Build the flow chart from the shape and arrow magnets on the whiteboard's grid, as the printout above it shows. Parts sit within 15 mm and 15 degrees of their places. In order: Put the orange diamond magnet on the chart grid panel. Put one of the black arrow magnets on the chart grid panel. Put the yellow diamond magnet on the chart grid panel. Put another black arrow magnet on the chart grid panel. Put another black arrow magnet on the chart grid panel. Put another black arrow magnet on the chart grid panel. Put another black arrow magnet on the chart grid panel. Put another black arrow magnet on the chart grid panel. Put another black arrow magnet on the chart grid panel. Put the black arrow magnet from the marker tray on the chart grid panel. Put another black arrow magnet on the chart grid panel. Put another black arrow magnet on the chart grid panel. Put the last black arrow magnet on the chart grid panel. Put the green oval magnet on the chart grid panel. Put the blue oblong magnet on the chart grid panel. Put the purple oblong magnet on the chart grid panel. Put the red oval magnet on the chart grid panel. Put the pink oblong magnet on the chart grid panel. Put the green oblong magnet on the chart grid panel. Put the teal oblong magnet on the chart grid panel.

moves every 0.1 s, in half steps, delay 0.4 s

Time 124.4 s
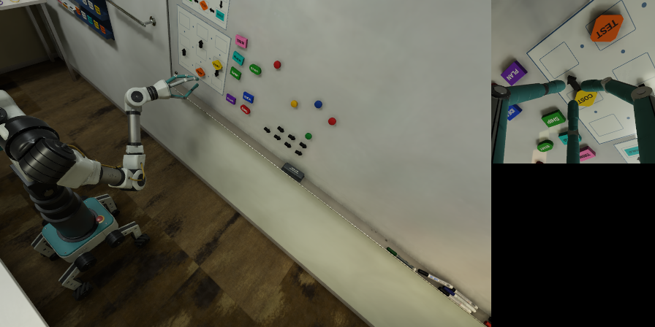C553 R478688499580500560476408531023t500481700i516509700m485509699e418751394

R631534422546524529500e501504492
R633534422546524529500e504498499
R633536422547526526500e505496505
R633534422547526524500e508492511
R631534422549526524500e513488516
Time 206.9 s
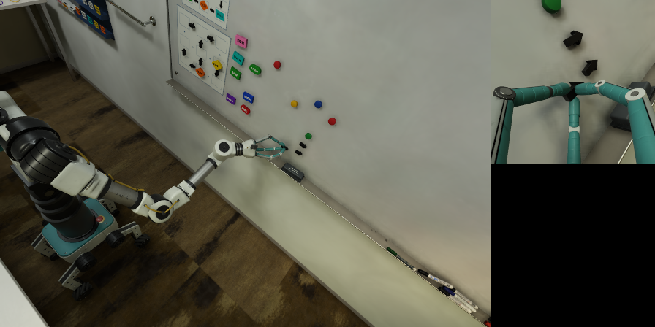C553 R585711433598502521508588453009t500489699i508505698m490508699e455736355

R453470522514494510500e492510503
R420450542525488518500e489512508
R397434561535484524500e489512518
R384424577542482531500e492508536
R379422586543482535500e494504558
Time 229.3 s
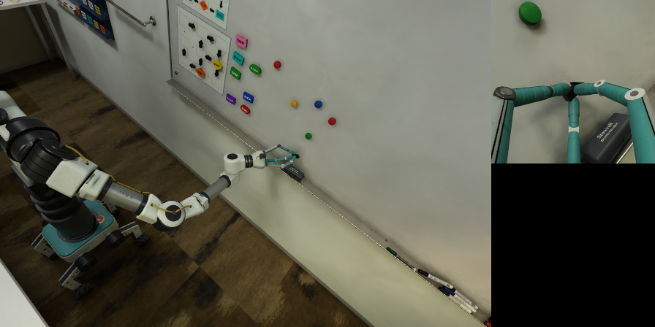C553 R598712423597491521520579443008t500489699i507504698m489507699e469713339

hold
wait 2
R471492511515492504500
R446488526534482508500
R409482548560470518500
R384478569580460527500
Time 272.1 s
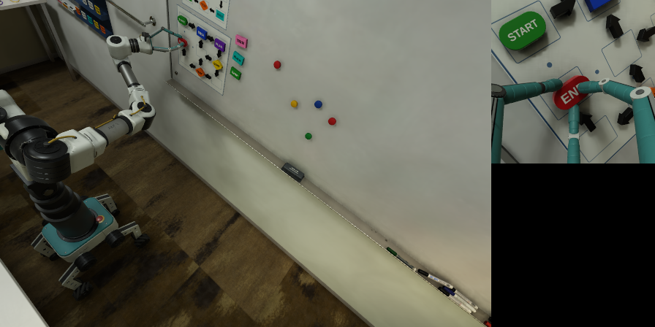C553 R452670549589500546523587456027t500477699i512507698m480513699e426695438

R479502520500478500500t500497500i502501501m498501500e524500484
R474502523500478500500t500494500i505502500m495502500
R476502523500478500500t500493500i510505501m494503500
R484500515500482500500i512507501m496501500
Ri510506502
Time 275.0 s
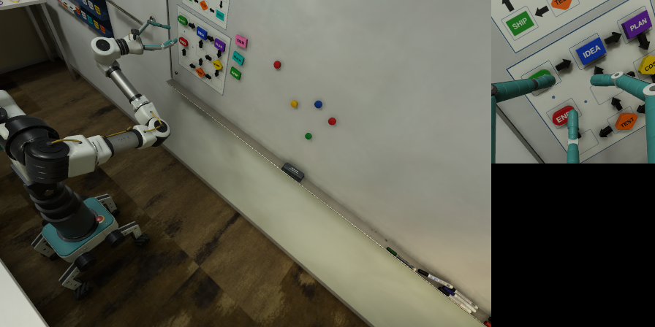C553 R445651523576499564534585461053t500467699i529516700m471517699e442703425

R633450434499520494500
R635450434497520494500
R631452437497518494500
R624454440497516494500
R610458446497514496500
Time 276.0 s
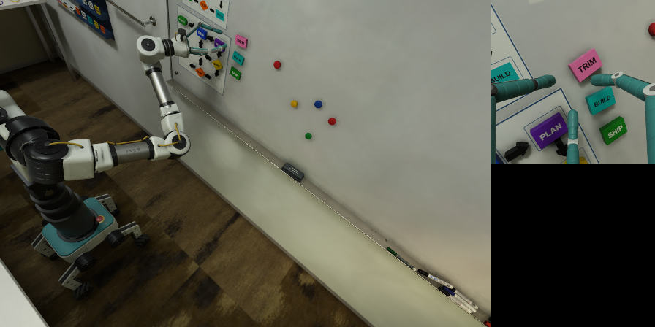C553 R500632497590495544529581449053t500467699i529516700m471517699e465692402

hold
hold
R518498509500500498500
R537496516498500498500
R546496520
R536496520
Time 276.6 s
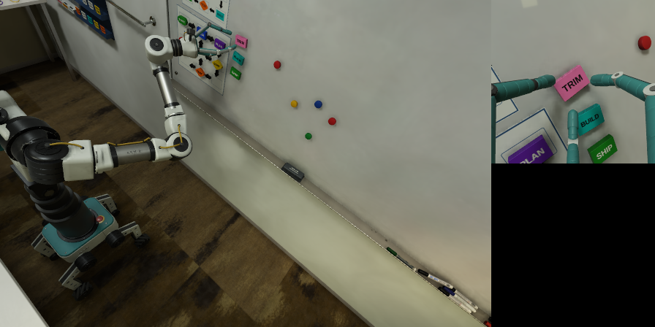C553 R510629492592495540527581448053t500467699i529516700m471517699e468691399

R521496517500500498500
R510496512
R503496508
R501496504
hold
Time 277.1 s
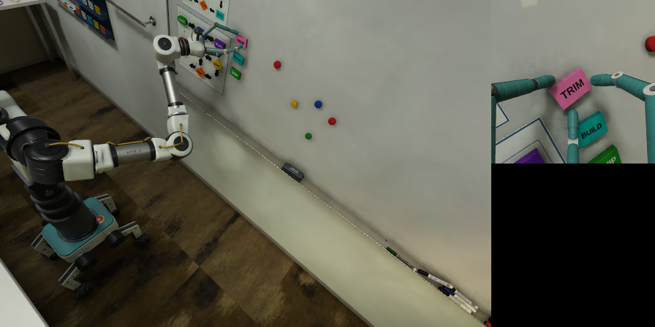C553 R516629495592495540528580447053t500467699i529516700m471517699e468689399

hold
Rt500504501i495497500m504497501
Rt500510501i490494500m509494501
Rt500503499i495497499m504497499
Rt500508498i489494497m510493497
R498498502t500512496i485492495m516489494
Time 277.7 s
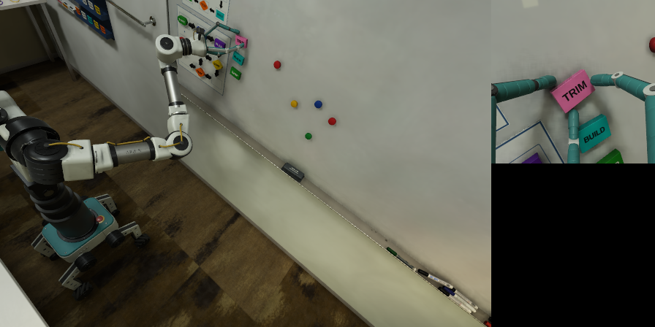C553 R518629497592494540528580447052t500468699i529516700m472517699e468689400

Rt500511497i488493496m514491496
R493498497t500511497i493496497m515489495
R488498488i498499499m514488495
R480498477
R470496467m512486495
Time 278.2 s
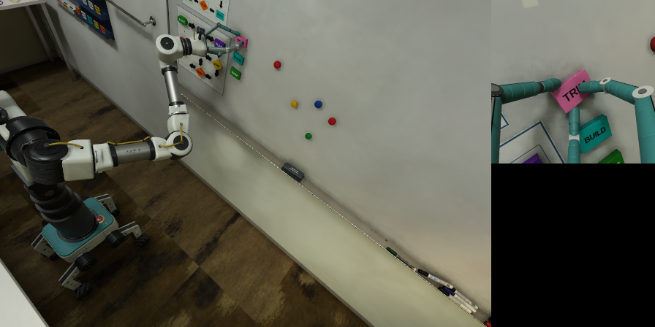C553 R518629497592494540528580447028t500476698i510506696m479514699e468689400

R470496469t500506499i505503502m504488498
Rt500503499i509505503m499490499
hold
R493496497
Rt500504500m505494499
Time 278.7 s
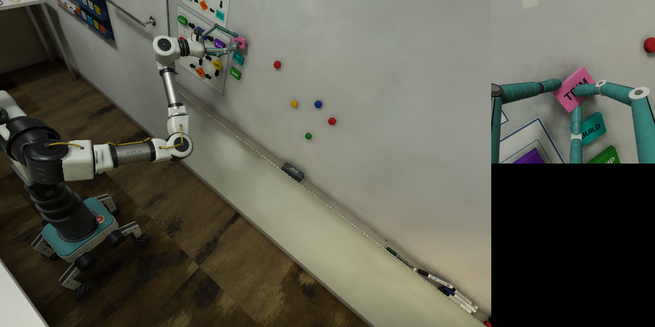C553 R515629494592494540528580447024t500476698i507504694m482516698e468690398

Rt500505499i499499500m508494498
Rt500507498i497498499m510493497
Rt500504499i501500500m505494498
R487504506i502501501
R470518515502500502500
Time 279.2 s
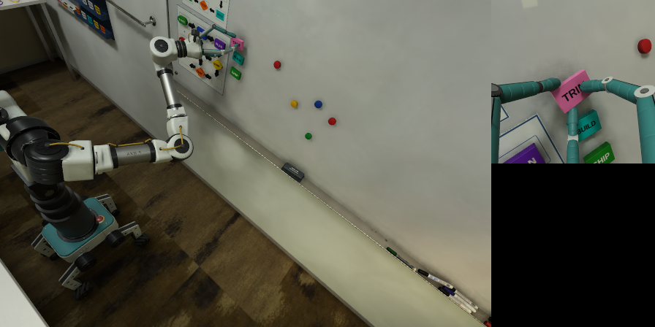C553 R514629492592494540528580447033t500474699i515509697m477513699e469690397

R446540530503500504500m504493498
R423560546503500506500
R407574561505500505500
R401582570505500505500
R399586574505500505500
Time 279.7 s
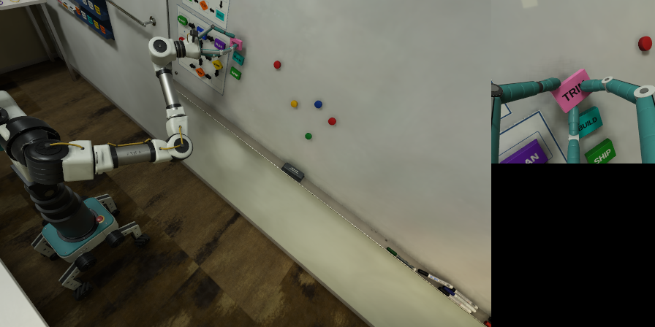C553 R512630493592494540528580447033t500474699i516509698m478514699e468691398

R402586576505500505500
R404588580505500505500
R407586581505500505500
R413584582505500505500
R421576583505500505500
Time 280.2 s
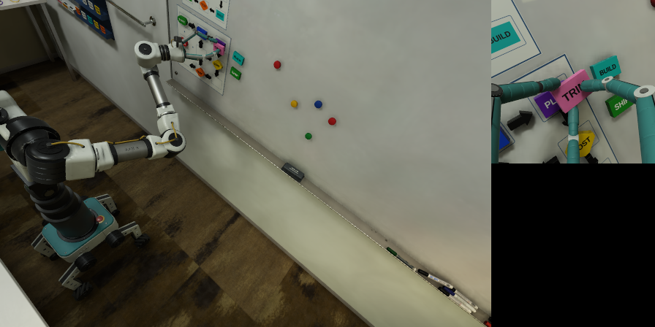C553 R494646505592497540525583450033t500474699i516509698m478513699e460698408

R436566574505500505500
R450552564
R472536548503496504500
R496518537500490502500
R513506528500482502500
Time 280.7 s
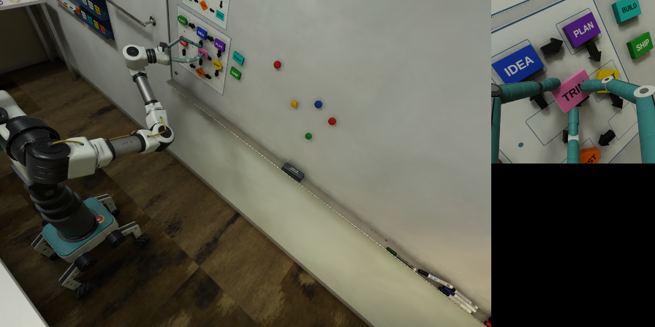C553 R476664522592499539521586453033t500474699i516509698m478513699e446705420

R522500519500474500500
R518498509500470500500t500502500m502497500
R511498504500472500500t500501500m500500501
R501498504500476500500t500499500i501501500m499500500
R493500507500478500500t500498500i502501500m498500500
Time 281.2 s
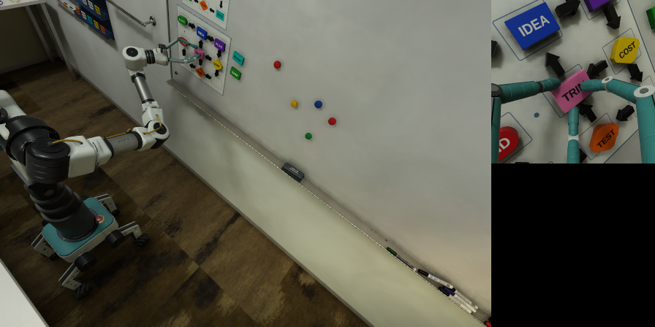C553 R473670531590500544522587455033t500474699i516509698m478513699e441706425

R484500515500478500500t500497499i502501500m498500499
R477498520500478500500t500497500i502501501m497501500
R473498521500478500500t500494500i508505501m495503500
R478498516500480500500t500495501i509506502
Ri508505501
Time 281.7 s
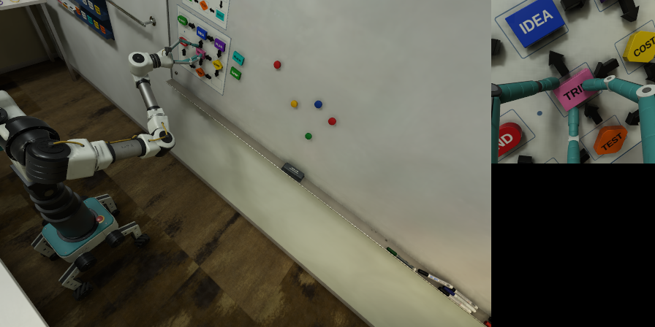C553 R474670533581500559530587460039t500472699i520511697m476515699e448708417

R495498505500492500500i505503501
Ri503502501m499500500
Ri502502502
R500500502500498498500i501501502
hold
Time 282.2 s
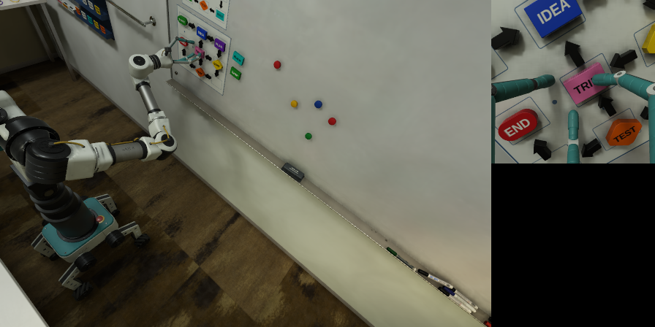C553 R470670536573500569534587464056t500466699i531518698m471517699e450709413

Ri500500501
hold
R505500507i500500501
R506500509i499500502
R508498511
R498490502
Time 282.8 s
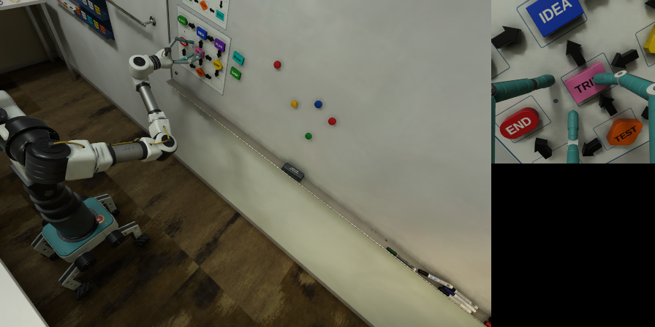C553 R469670536572500569535587464057t500466699i532518699m470517699e451710413

R447458442i499499502
R386422372
R362402323500500500500i498498499
R432432343501508504500t500501500m501500500
R530476393501518506500
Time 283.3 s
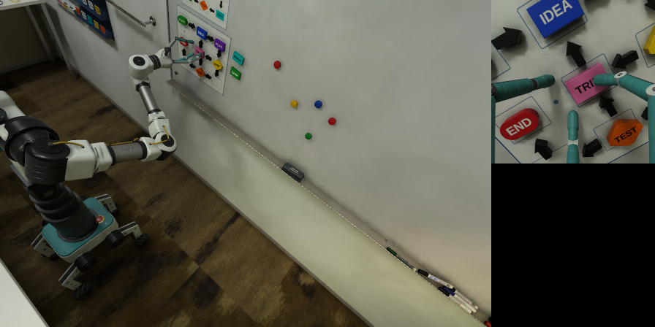C553 R469670536572500569535587464057t500466699i531519700m470517699e451709413

R606510435501524508500e530514448
R631518449503526508500
R634518452503526506500
R636520454503526506500
R636522456503526506500
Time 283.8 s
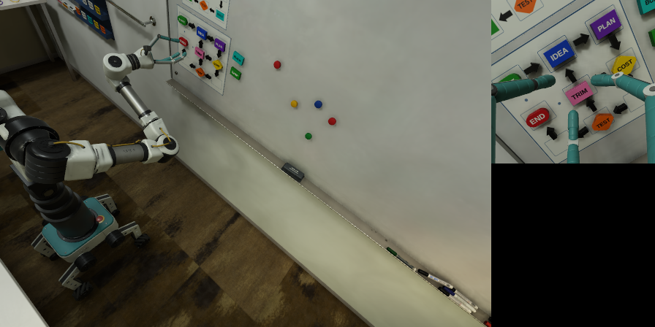C553 R458658510575501566532587463054t500467699i529517700m471517699e453710410

R634520456505526505500
R625518458505524505500
R613516464505522505500
R592514470503518504500
R565508478502514502500
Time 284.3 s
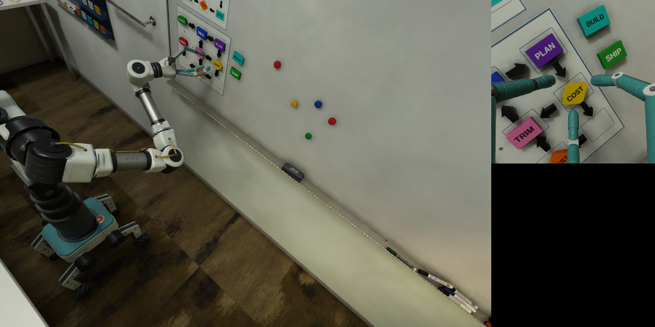C553 R487662500585503552521589460054t500467699i529517700m471517699e460711398

R536504488
hold
R502498498
hold
hold
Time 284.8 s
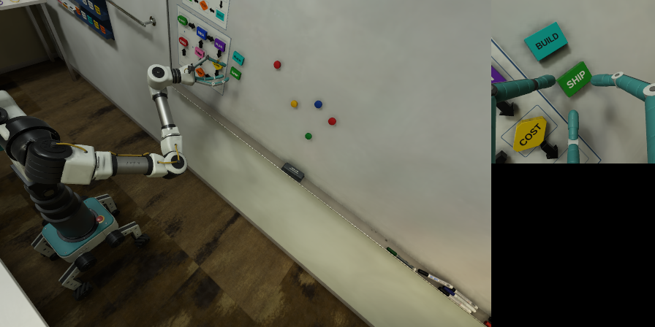C553 R507666493591505541513591460054t500467699i529517700m471517699e464711392

R518498509498500498500
R537500516495500497500
R544500521
R536500520497500496500
R521498517
R510496512
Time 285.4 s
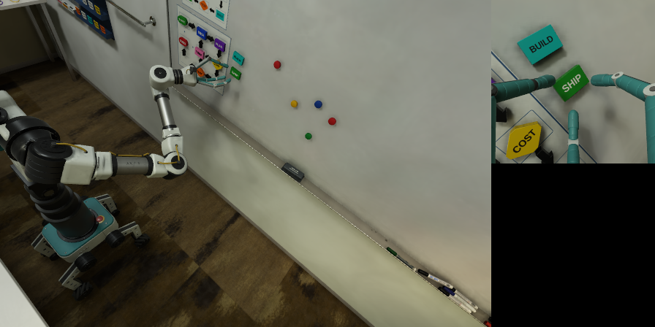C553 R510666492592505539513591460054t500467699i529517700m471517699e464711391

R505496507
R501496506
hold
Rt500498501m500499501
Rm499498501
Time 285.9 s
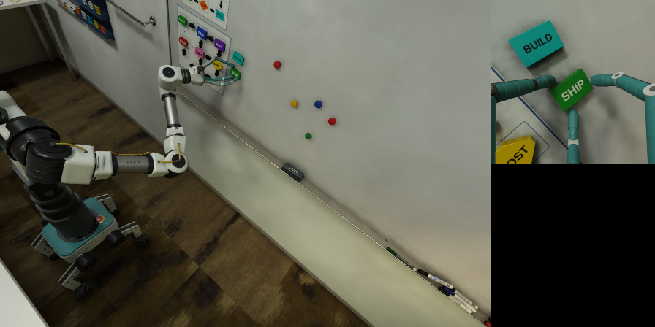C553 R517667496592504539514590458054t500467699i529517700m471517699e465709391

Rt500504501i495497500m503497501
Rt500510500i490494500m508494500
Rt500503499i496497499m504497499
Rt500508498i490494497m510493497
Rt500512497i486492495m515489495
Rt500514497i486492495m516489495
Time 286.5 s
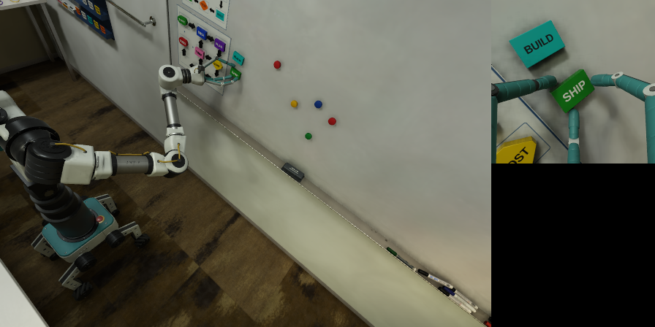C553 R518666497592503539515590459050t500469700i528516700m473517700e465709392

R495498495t500514497i490494497m517488495
R490498488i496498499m516486495
R480498477
R470496469t500510497i502501501m509483495
R471496471t500508498i505503502m504484497
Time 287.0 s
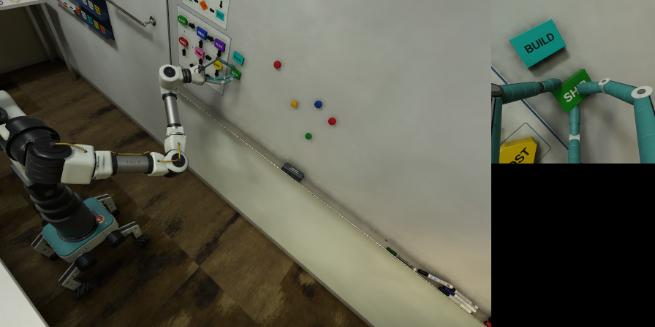C553 R518666497592503539515590459027t500476699i509505695m480515699e465709392

R478498479t500505499i508505503m502486498
Ri507504503m502489499
Rm505490498
hold
Rt500506499
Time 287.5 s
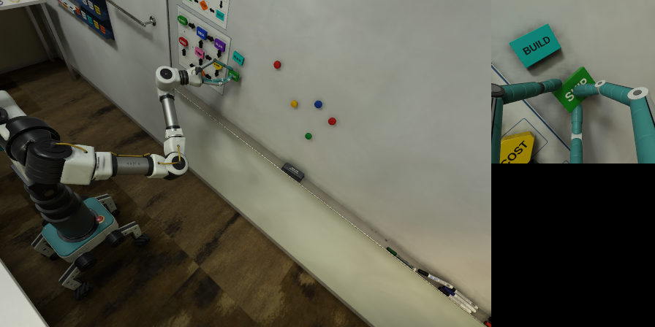C553 R515667493592503539514590459024t500477699i507504695m482516699e465710389

R492496503
R476504514
R452514529
R418528551498500498500
R393538572497500496500
R375546589
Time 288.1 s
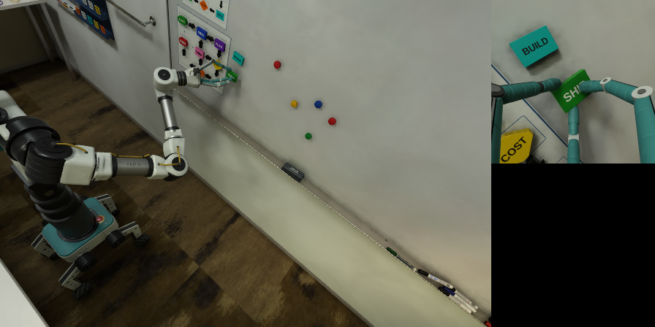C553 R514667492592504539514590458031t500475699i514508698m478514700e465710389

R372548595497500496500
R373548599497500496500
R375548601497500496500
R376550603497500496500
R376550603497498496500
